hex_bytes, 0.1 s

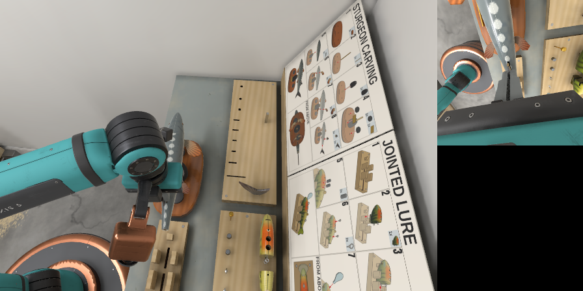R -141 601 214, 0 100 -3, 100 0 -1, 3. Base. Camera 1645, -2 87 50, 100 3 0

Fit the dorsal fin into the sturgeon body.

8047FF81A800800800FFE800800800
